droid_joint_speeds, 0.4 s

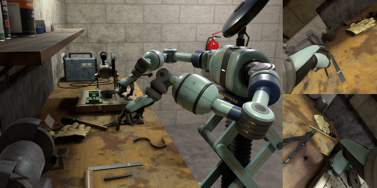R joints 93 61 -93 115 57 -62 38, 575 -261 963, 11 -18 -98, 93 36 4, 8, tips 17 30 108, 19 61 109, 7 45 62, -10 43 56. L joints 67 57 -53 109 55 -82 44, 590 296 998, 2 0 -100, -100 -1 -2, 0, tips 33 -78 95, 28 -109 121, 5 -40 64, -10 -37 59. Torso joints 370. Camera 708 1219 1380, -15 -95 -26, -99 15 0

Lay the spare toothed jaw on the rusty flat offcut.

[-0.04, 0.49, 0.08, 0.05, 0.09, 0.04, -0.17, 1.00, 0.000, 0.000, 0.000, 0.000, 0.000, 0.000, 0.000, 0.000, 0.000, 0.000, 0.000, 0.000, 0.00, 0.00, 0.00, 0.00, 0.00, 0.00, 0.00, 1.00, 0.000, 0.000, 0.000, 0.000, 0.000, 0.000, 0.000, 0.000, 0.000, 0.000, 0.000, 0.000, 0.000]
